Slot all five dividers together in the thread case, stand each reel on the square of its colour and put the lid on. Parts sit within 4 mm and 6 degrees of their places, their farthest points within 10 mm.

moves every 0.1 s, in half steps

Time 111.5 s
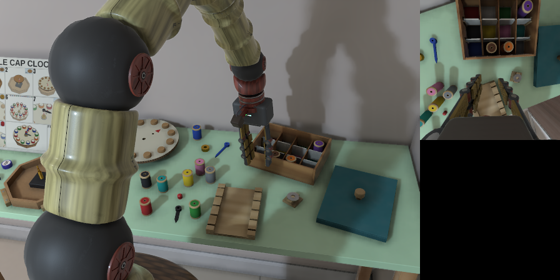C538 R521685471510599496588490453043e488539406

R412502441502500507500
R414502440501500508500
R414502440501500508500
R414502440502500507500
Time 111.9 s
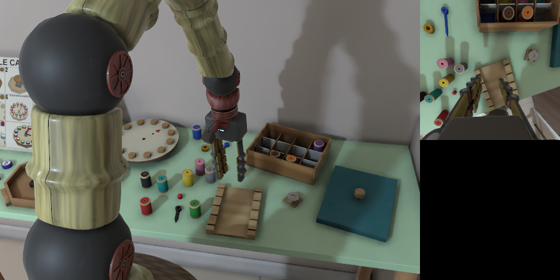C538 R502686459505600498588494453043e480532400

R413500442502500507500
R421500445502500507500
R431500451
R448502463501500506500
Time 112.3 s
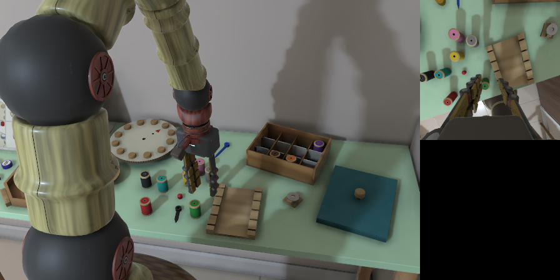C538 R484687447502600500588498453043e472528395

R463500475
R483498486
R497496495
hold
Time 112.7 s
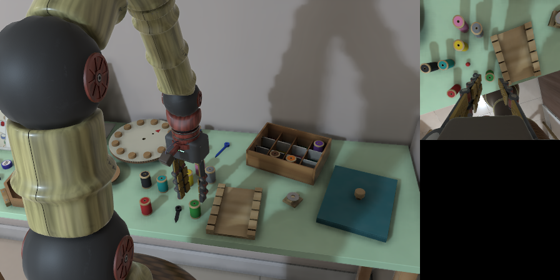C538 R479687444500600500588500453043e470527393

hold
hold
hold
R503498497
R504498498
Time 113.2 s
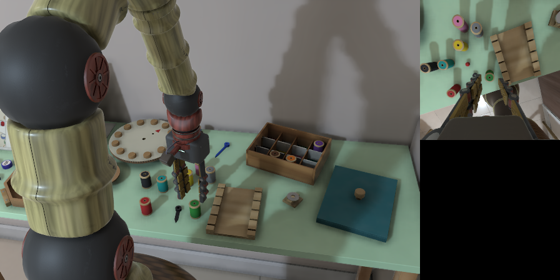C538 R480688444500600500588500453043e470527394

hold
hold
hold
R500510500
R499526502
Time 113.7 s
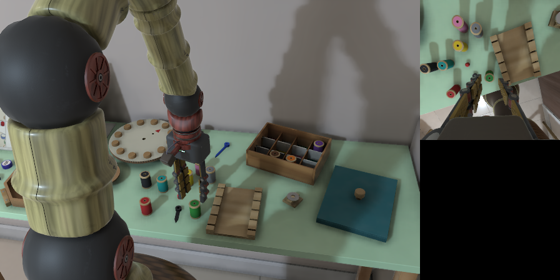C538 R480688444500600500588500453043e470527394

R500536500
R501534498502500501460
R500522497502500501460
R500510497501500498460
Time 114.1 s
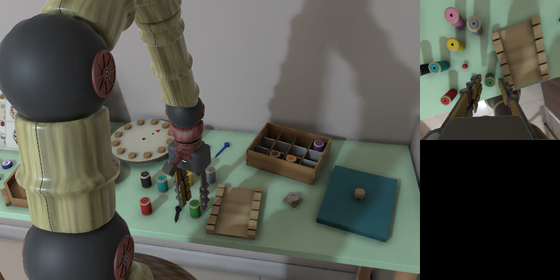C538 R479696444500600500588500453043e471532399

R501502498
R501498496500500500500
R501496498500500500460
R501496498
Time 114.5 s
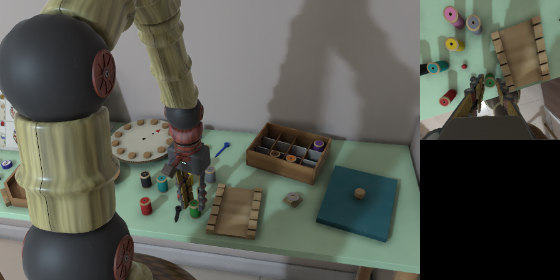C538 R479696444500600500588500453029e471533399

hold
hold
R500484497
R501468498
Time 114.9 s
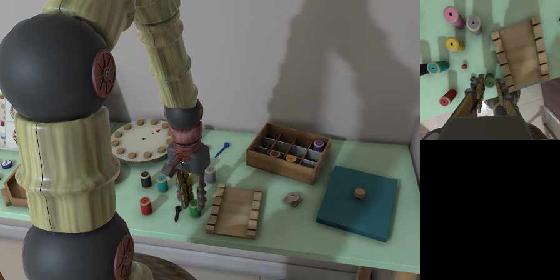C538 R479696444501600500588499453028e471532399

R501450498
R504440498
R518424510
R535418524499498502500
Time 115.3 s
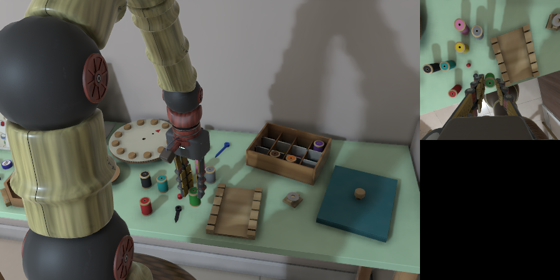C538 R481683445501600501588500453028e470524391

R558440543
R577470558
R587492564500498500500
R589500565501496498500
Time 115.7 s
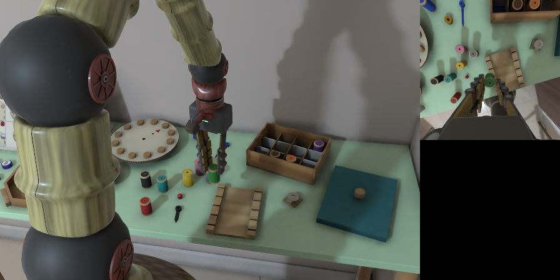C538 R495675457499600499589500455028e477525393

R586502563
R586500563501498498500
R586500563501498498500
R587502564501496498500
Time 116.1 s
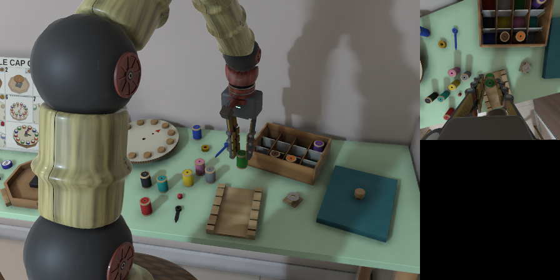C538 R514676471499600499590500456028e486533402

R587502564
R587502564
R586502565504498498500
R585502564504496498500
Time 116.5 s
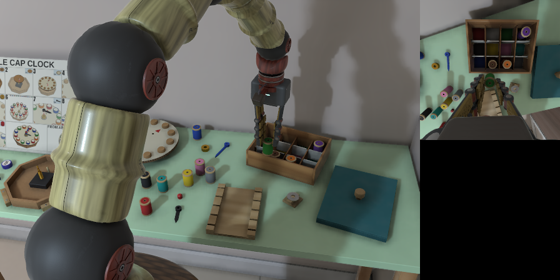C538 R533677486499600499591500458028e496545410

R586500563501496498500
R586500563
R580502560501498498500
R571502553
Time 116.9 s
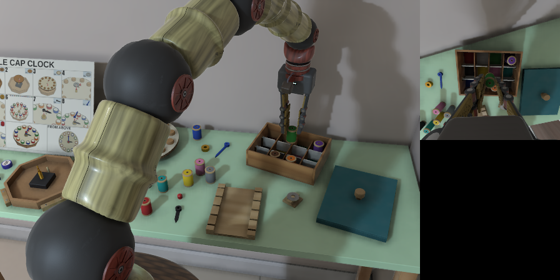C538 R551678500499600499592500460028e506561418

R552500540
R535498526503498497500
R515496513
hold
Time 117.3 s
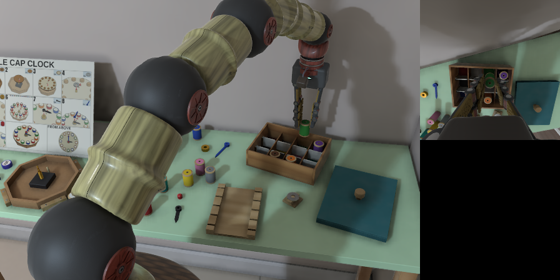C538 R560679506500600499592500461028e510571421

hold
hold
hold
hold
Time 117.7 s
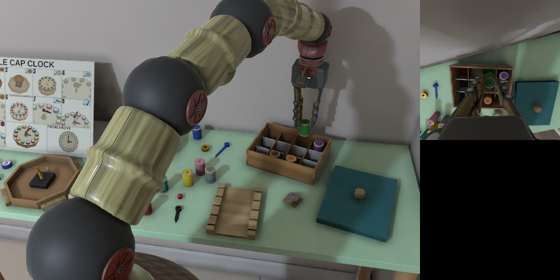C538 R560679507500600500592500461028e510571421

hold
R497496497
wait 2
R495508496
R495522496
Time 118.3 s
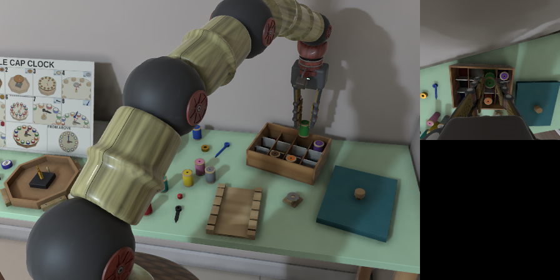C538 R559679507500600500592500461028e510571421

R495536496
R498542499
R498546499
R497546497
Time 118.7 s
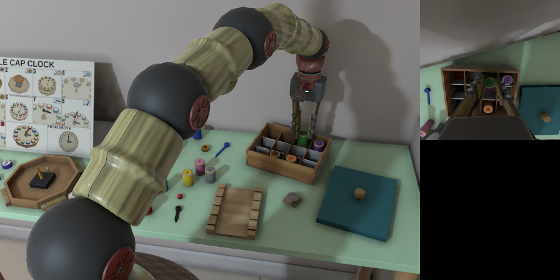C538 R559689507500600499592500461028e511577422

R497532497
R498520496500500500510
R500506497500500500506
hold
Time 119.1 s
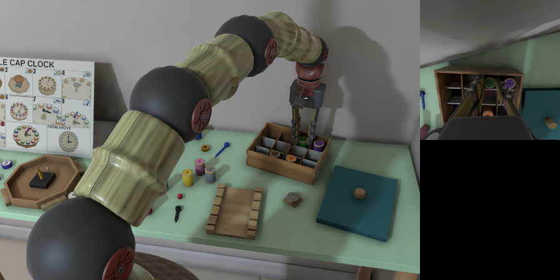C538 R559695507500600499592500461029e511581423

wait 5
R497496497
hold
hold
R497494497
hold
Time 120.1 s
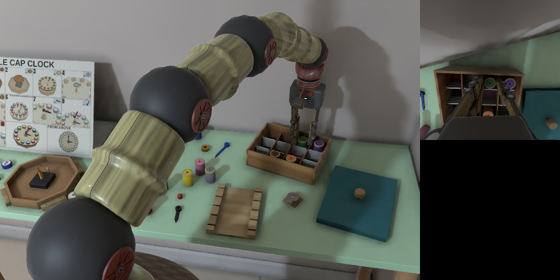C538 R559695507500600499592500461034e511581423

R498496496
hold
R498494496
R497486497
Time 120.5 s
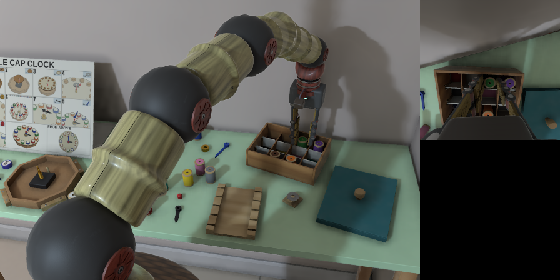C538 R559695506500600499592500461034e511581423

R497476497
R497468497
R495462496500500500509
R482458493500498500500
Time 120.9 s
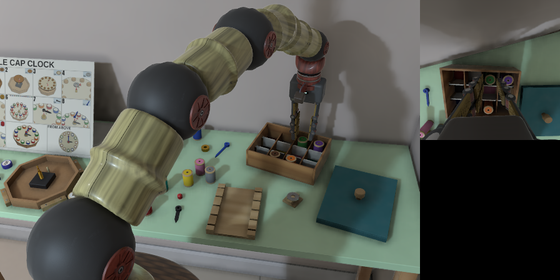C538 R559689506500600499592500461034e511577422

R460458488500496500500
R430468481500492500500
R402484474500488500500
R389496471500486500500
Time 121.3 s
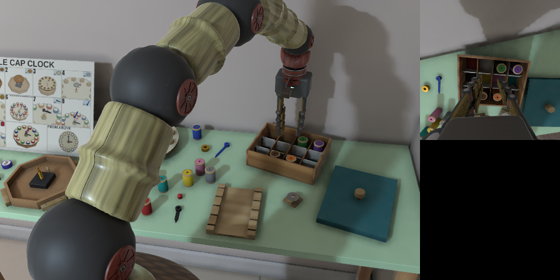C538 R548684504500600500594500466038e503563420

R388500470500486500500
R390504470500486500500
R390504470499486502500
R390502470500486503500
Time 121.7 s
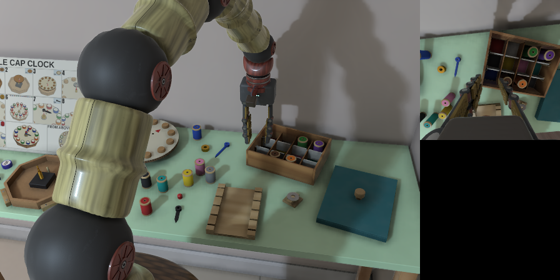C538 R521685497501600500597499477043e491552417

R392502471500486503500
R390504470499486502500
R392504471499486502500
R399502472499486502500
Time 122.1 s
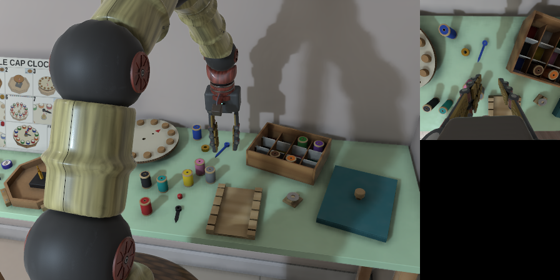C538 R498687491501600500599499487043e479545415

R408500474500488503500
R431500480502490501500
R454500483500494500500
R478498492499496502500
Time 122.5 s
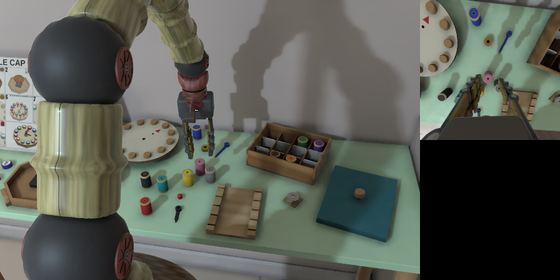C538 R482687486501600500600499495043e470542413

hold
hold
R503496497
hold
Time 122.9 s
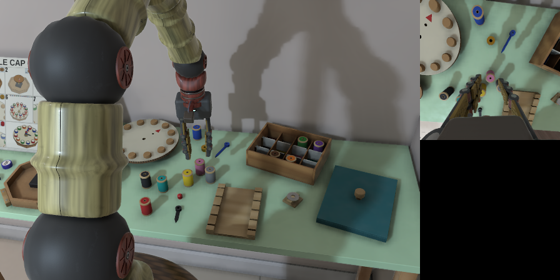C538 R481687486500600500600500496043e470542414

hold
R503496497
hold
R504496498
hold
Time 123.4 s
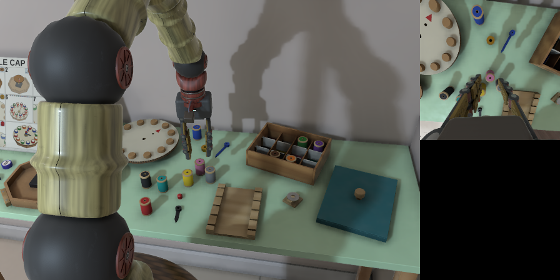C538 R481687486500600500600500496043e470542414

hold
hold
R500510497
R498526499
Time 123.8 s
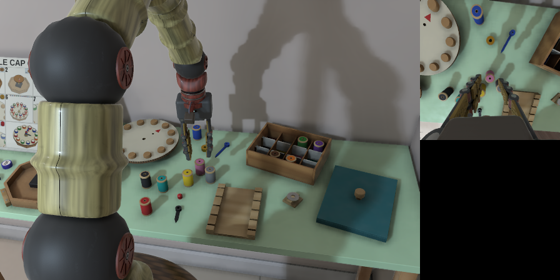C538 R481689486500600500600500496043e470542414

R500536497
R501534498502500501460
R501524496502502501460
R501510496500500500460
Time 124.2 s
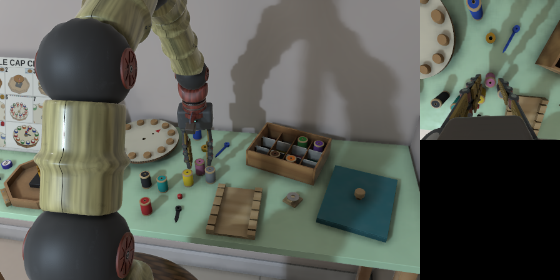C538 R481696486500600500600500495042e471547417

R501498498501500498500
R500496497501500498460
hold
R501498498
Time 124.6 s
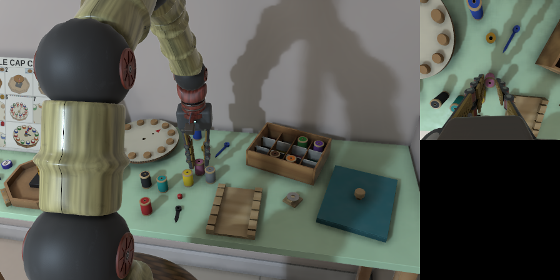C538 R481696486501600500600500495028e471547417

hold
hold
hold
R501484498
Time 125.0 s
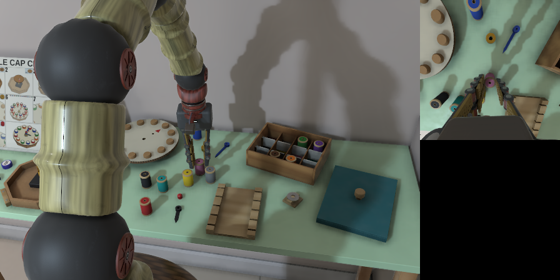C538 R481696486500600500600500495028e471548417

R501468498
R501450498
R504440495
R517426498499500502500
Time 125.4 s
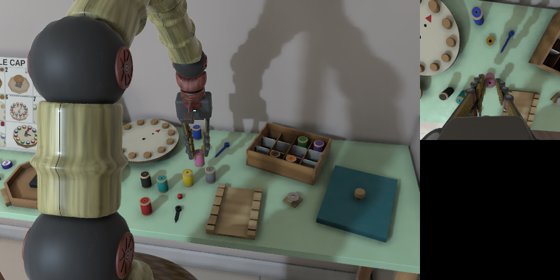C538 R482686486501600501600499495028e470542413

R537422502
R565440506
R589468508
R602488511
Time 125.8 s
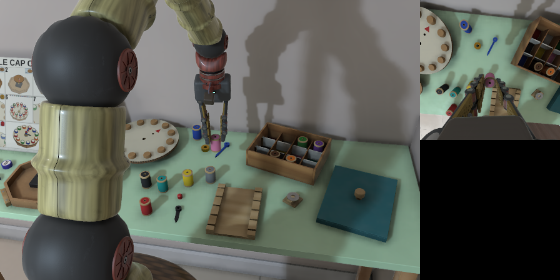C538 R497675488499600500600501495028e476537410

R605498511
R603504510
R602502508
R602502508
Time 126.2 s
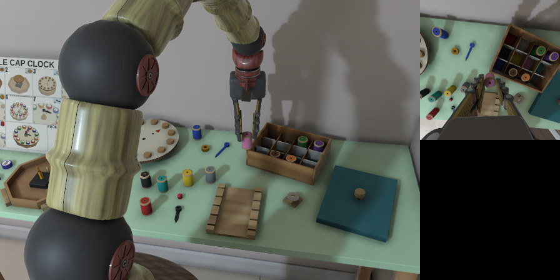C538 R519677491499600499600501495028e488543412

R603502510
R604504512
R602504511
R595504508
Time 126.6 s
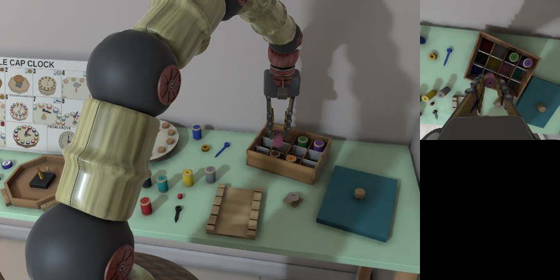C538 R541678494499600499600501495028e500551414

R583502506
R560500505
R540498505
R518498500
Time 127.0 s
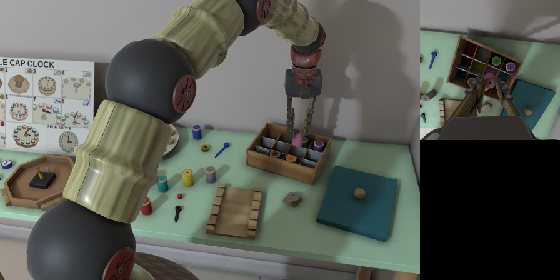C538 R554679495500600500600500495028e507558415

hold
hold
hold
R498496499
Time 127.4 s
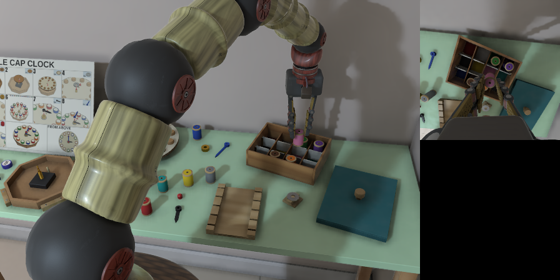C538 R554679495500600500600500495028e507558415

hold
R497496500
hold
hold
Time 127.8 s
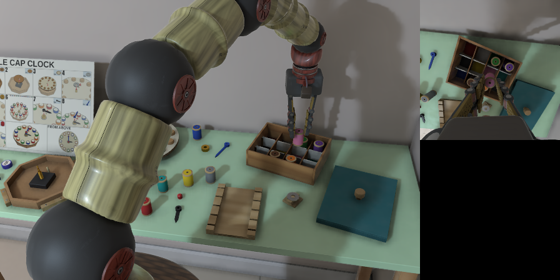C538 R554679496500600500600500495028e507558415

hold
R500508500
R502522501
R500536500
R500542500
